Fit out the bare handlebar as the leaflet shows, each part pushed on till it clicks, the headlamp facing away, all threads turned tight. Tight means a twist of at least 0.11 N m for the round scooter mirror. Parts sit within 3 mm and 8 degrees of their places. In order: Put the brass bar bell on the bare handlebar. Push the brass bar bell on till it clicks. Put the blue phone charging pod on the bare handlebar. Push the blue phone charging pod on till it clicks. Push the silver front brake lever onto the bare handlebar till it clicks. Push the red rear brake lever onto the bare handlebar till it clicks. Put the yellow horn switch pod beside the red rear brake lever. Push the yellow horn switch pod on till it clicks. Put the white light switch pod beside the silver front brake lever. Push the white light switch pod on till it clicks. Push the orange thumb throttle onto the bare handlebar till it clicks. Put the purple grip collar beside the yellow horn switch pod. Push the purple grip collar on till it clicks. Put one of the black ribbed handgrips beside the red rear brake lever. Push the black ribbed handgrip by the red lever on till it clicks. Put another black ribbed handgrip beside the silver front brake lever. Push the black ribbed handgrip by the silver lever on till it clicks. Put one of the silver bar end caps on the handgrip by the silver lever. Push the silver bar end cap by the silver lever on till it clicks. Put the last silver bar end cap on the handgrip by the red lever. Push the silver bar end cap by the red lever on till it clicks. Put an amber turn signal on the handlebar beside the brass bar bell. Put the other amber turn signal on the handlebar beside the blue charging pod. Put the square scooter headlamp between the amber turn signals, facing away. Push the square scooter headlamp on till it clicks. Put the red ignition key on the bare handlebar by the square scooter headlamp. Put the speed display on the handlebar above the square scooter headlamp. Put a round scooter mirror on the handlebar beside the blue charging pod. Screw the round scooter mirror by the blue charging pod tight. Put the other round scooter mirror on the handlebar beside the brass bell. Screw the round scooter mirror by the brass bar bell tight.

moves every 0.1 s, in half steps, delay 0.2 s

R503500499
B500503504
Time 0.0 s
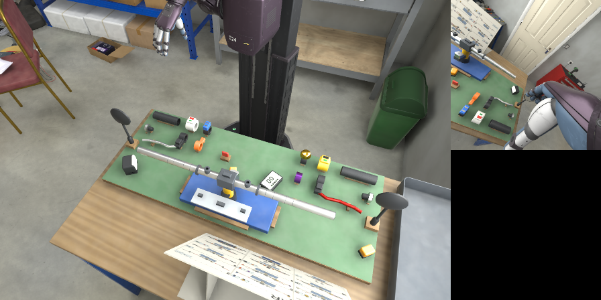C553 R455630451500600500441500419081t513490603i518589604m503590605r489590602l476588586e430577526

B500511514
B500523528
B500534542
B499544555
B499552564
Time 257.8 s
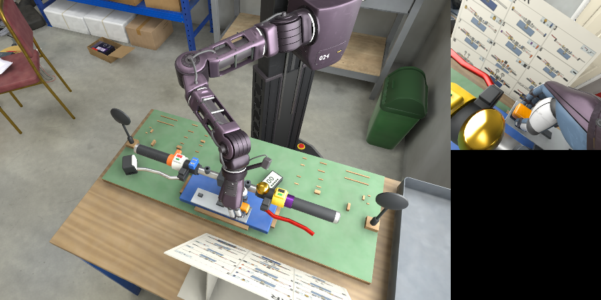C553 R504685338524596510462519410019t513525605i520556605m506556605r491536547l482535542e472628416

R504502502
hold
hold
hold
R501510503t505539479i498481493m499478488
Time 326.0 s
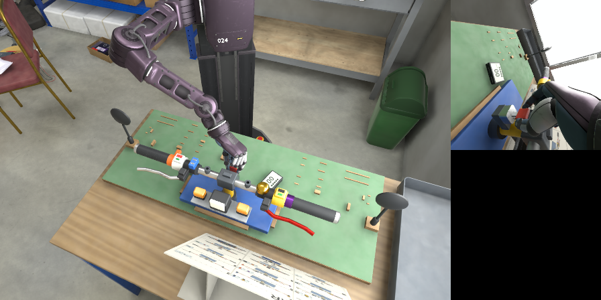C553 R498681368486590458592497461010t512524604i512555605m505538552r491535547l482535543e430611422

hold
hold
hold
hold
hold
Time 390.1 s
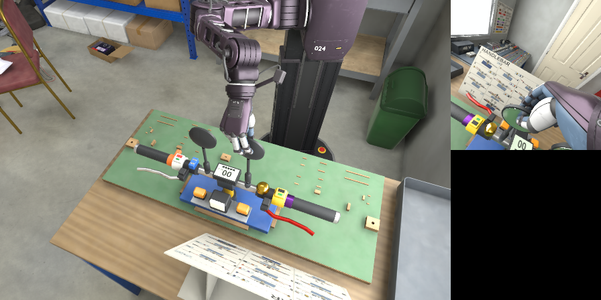C553 R508632351523597489458499409009t512529604i520550605m505550605r491536547l482535543e484604440

R504500502
R504504502
R504506502
R503504504
R503504504
R501504503
hold
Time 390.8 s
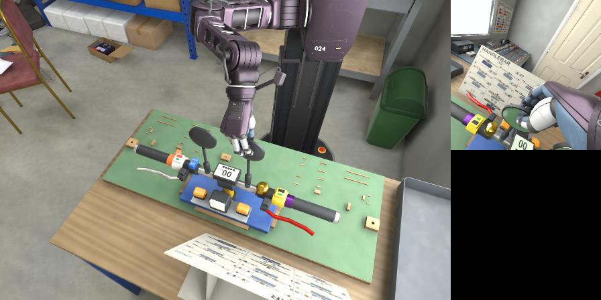C553 R508633351523597488458499409009t512529604i520550605m505550605r491536547l482535543e483604440

R502500501
R504498502
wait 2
R503500504
R503502504t501517494i498490497
R501502503500506500500
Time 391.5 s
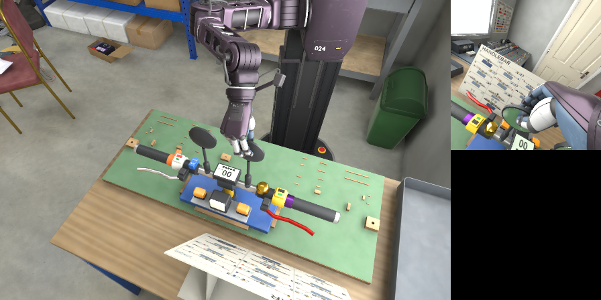C553 R508634351523597489458499409009t512529604i520550605m505550605r491536547l482535543e483604440

R503500504500514500500
R505500504500528500500
R505500504500542500500e512482493
R505500504500552500500e523466489
R505500504500554500500e531456486
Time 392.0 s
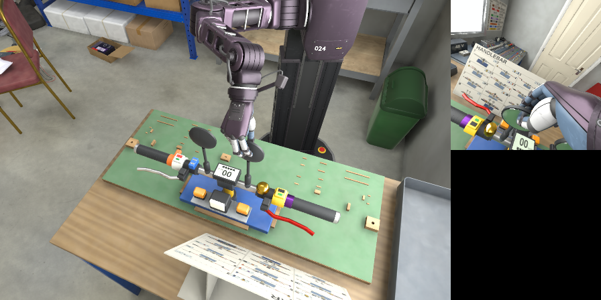C553 R508634351521597485447499415009t511529604i520550606m505551605r491536547l482535543e484603439

R505500504500538500500
hold
hold
Rt504516494i498491496
hold
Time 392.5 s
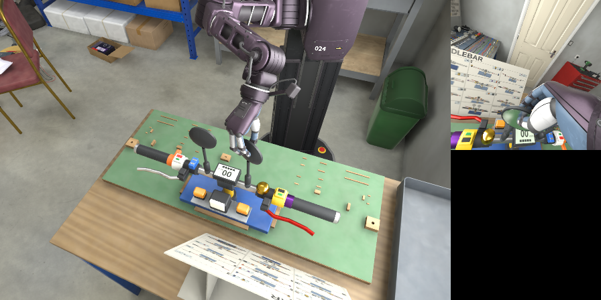C553 R508634351516596479423499436009t511529604i520550606m505551605r491536547l482535543e489597437

Rt502509497i499495498m500495498
Rt499500500i501500500m500500501
Rt499498500i500502500m500502500
Rt499496500i500504500m500504500
Rt500489500i500509500m500507499r500500501l500500501
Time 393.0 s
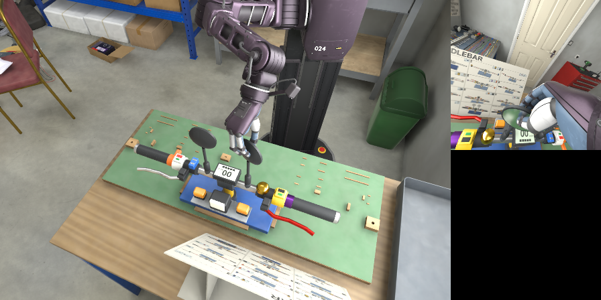C553 R508634351516597480424499435012t511528604i520552606m505553606r491536547l482535543e489597437

Rt501478500i500522499m500518499r501497503l501498503
Rt501470500i500527500m500529500r500498505l500499503
Rt501472499i500528499m500525501r500499503l501499505
Rt501482498m500519499r500500502l500499504
Rm500509499r500501503
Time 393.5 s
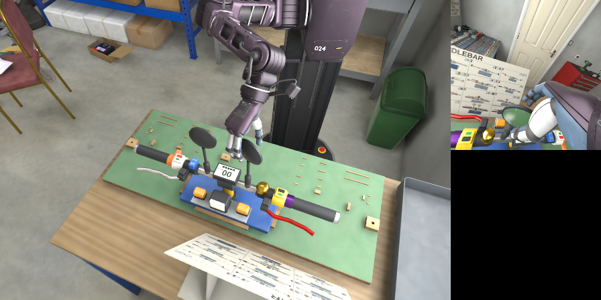C553 R508634351516597480424499435071t512498605i520581606m505581606r491534551l482534546e489597437

Rl500499502
Rr500501503
Rt500499500r500500502
hold
R501496507506492501500r500499501e500492504
R499492522522468504500e501482512
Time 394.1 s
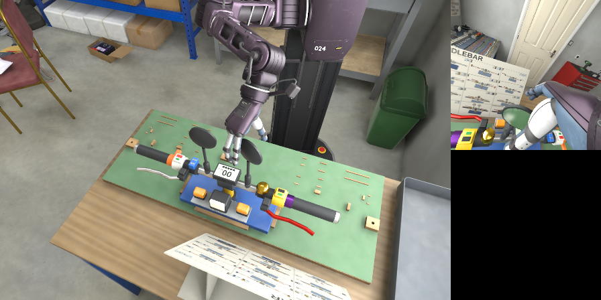C553 R508634351516597480424499435081t512489603i520589604m505589605r492535555l482532550e489597437

R496488536539446507500e504478511
R495486544546432511500e510474507
R500486547541436513500e513470506
R513490553524460509500e500476520
R529496551e490484526
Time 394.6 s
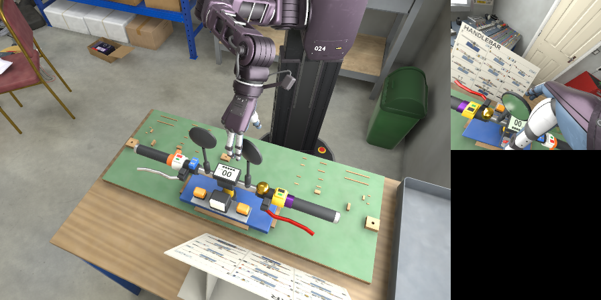C553 R507633357514599506447513416081t512489603i520589604m505589605r492534556l482532550e490593438

R548498538
R560498513i501494502
R559498479i501496502
R539500454i501498501
R508502442i501501500
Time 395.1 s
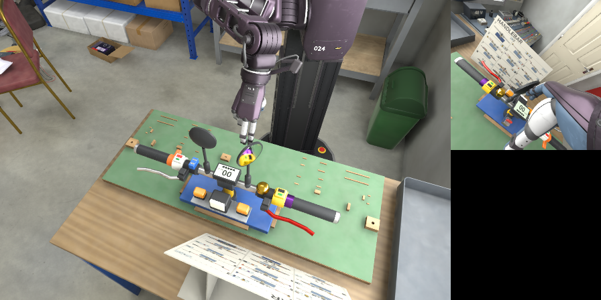C553 R515632367508598519461520410081t512489603i519588604m505589605r492534556l482532550e492588439

R477502445i500501500m502504499
R452502466
R442500497500500500500m500504500
R448498531m499504500e468502531
R471496553
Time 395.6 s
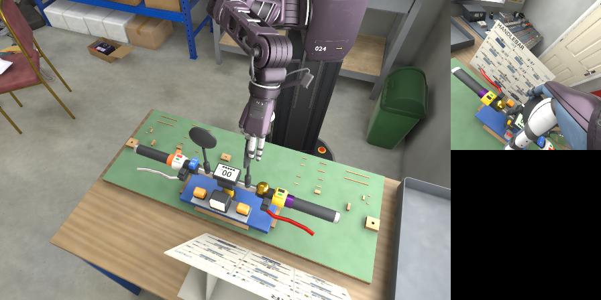C553 R514632355508598519461521410081t512489603i520589605m507588605r492534556l482532550e497590433

R502498561m498499500
R530498554m499498500
R553498532m500498500
R563498503
R556498471i501499501m500499500
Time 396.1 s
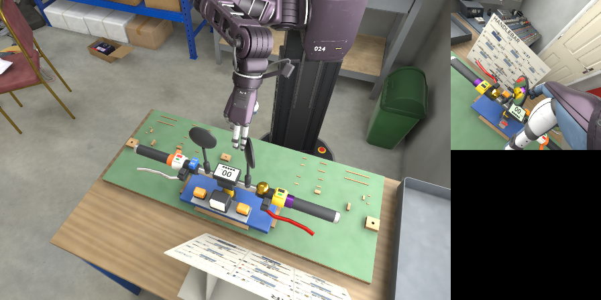C553 R510632367508598519461520410081t512489603i519590604m505591605r492534556l482532550e489589442

R533500449i502500500
R501500443i501501500e534502461
R471502449
R448502473m501504499
R442500501m500504499
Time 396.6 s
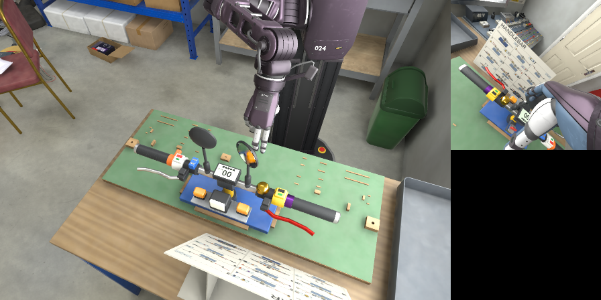C553 R518631360508598519461521410081t512489603i520589604m505587606r492534556l482532550e497589434

R452498535m499504499
R477496553m499502500
R508498562
R535498552i499499500m500498501e483488532
R558498527e505484509
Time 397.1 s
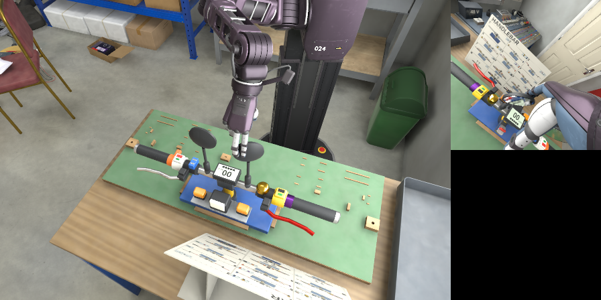C553 R507632361508598519462521410081t512489603i521590604m506592604r492534556l482532550e491591438

R562496496i500499500e526484483
R549500466m500499500
R525500448i501504499
R496502443
R468502452m501504499
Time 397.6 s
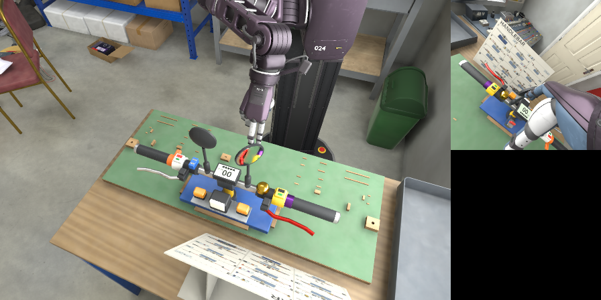C553 R518631364508598519461520410081t512489603i519585606m504587606r492534556l482532550e495588436

R447502477m500504499
R443500508m499504499
R456498541m499503499
R483496559e460494547
R515496558e471488544
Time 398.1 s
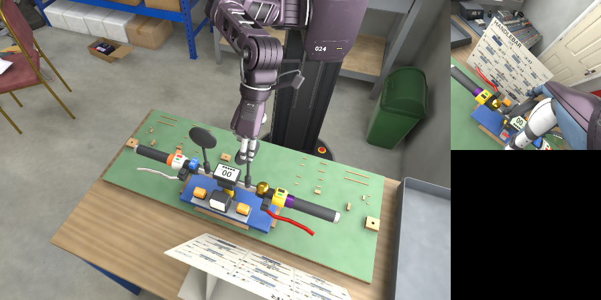C553 R510632356508598520462521410081t512489603i520589604m506591605r492534556l482532550e495591434

R540498546m500498501
R559498521i500496501
R562498492i501497501
R547498462
R519500445
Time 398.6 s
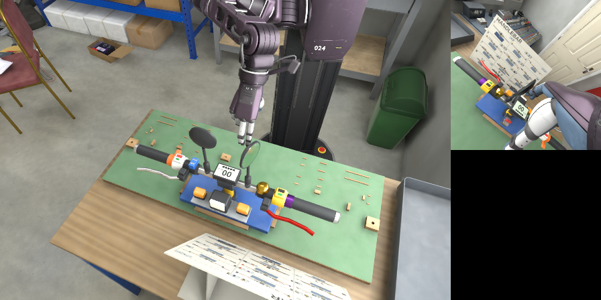C553 R514632367508598519461520410081t512489603i519587605m506590605r492534556l482532550e491588440

R489502444i501504499
R470502455m501504499
R474500476i500503499
Rm499504499
R501498503
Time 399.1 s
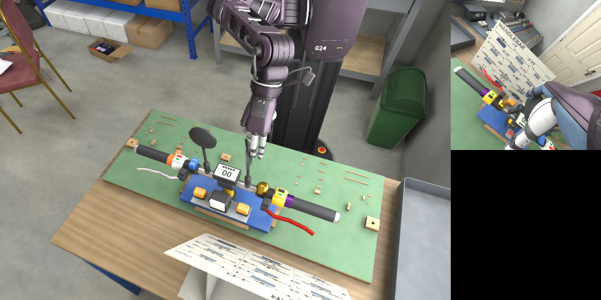C553 R516632356508598520461521410081t512489603i520588605m506588606r492534556l482532550e497590432

hold
hold
R490500502m499500500
R476498504m499499500
R468498511e485502513
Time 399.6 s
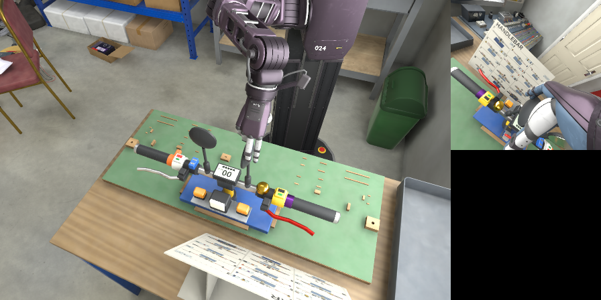C553 R514632355508598519462521410081t512489603i520589604m506591605r492534556l482532550e497591432

R468498520e481498522
R477498529
R486498535m499498501
R496498531
R505498527
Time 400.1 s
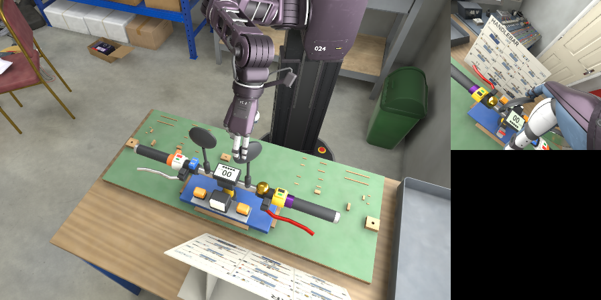C553 R507632358508598519462521410081t512489603i520589604m505591605r492534556l482532550e494591436

R509498522
R511498523i499495502m500496501
R510498520i499492503m500495501
Ri499490504m500494501
Ri499487505m500493501
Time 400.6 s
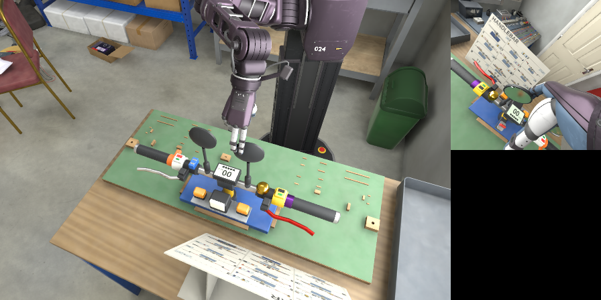C553 R507632363508598519461520410081t512489603i520597601m505593605r492534556l482532550e489590441

Ri499486506m500492501
Ri499484506
Ri500482506m500492501
Ri500482506
R506498505i500481506
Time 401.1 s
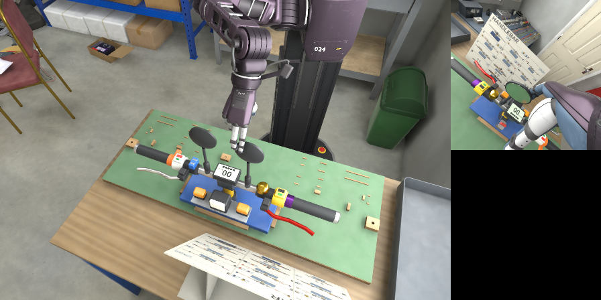C553 R507632363508598519461520410081t512489603i519596601m505591605r492534556l482532550e489590441

R504498497i500481506m501494501
R499500488i500481505
R496500480i500483505m501498501
R495492478m500503500
R495472478497498501500m500505499
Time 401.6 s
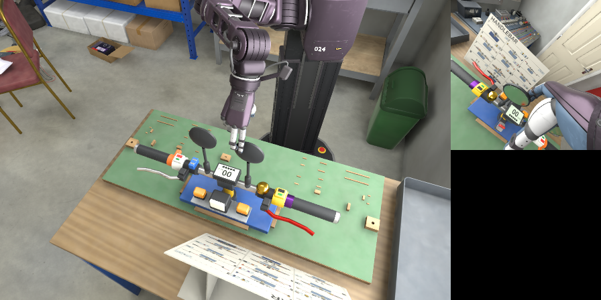C553 R506632361508598519461520410081t512489603i520588605m505585606r492534556l482532550e490591439

R497458488495500502500i500495501
R503456499491500505500i500507498
R508466515488500506500i500513497m500501500e493480523
R514476531484500506500i500513497
R521480545481500508500
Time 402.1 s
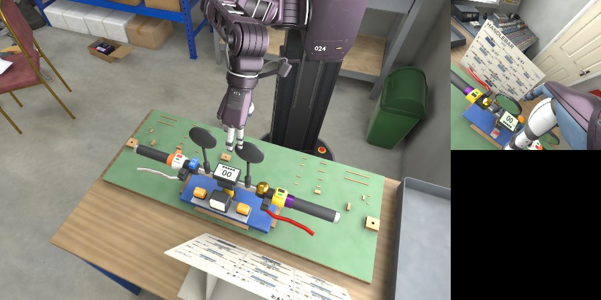C553 R505624358506599515461516409081t512489603i520578607m506589605r492534556l482532550e493588438

R525476554478500509500
R528470558478500509500
R529468560481500508500
R525474550486500507500
R515486529
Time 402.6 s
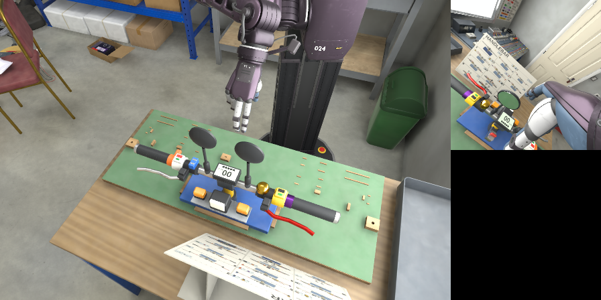C553 R509618369499600497460497408081t512489603i520587605m506589605r492534556l482532550e485586452

R506496510499500502500
R503500499
hold
hold
hold
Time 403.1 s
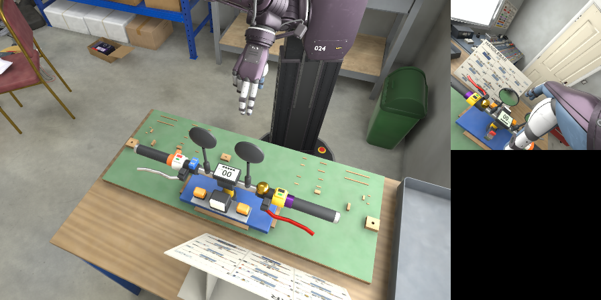C553 R511616374496600492460491409081t512489603i520587605m506589605r492534556l482532550e484586454

hold
hold
hold
hold
hold
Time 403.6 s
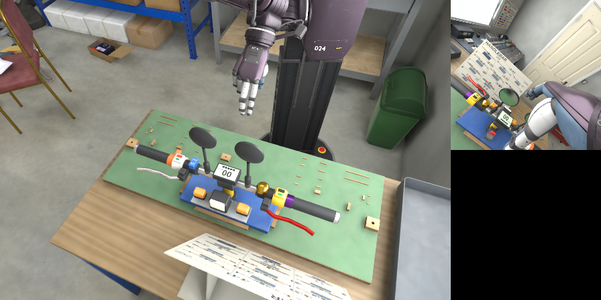C553 R511616374496600492461492409081t512489603i520587605m506589605r492534556l482532550e484586454

hold
hold
hold
hold
hold
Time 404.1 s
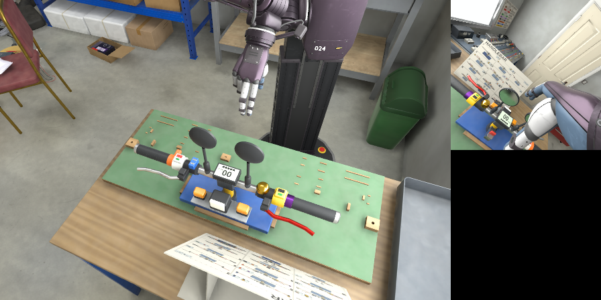C553 R511616374496600492461492409081t512489603i520587605m506589605r492534556l482532550e484586454

done
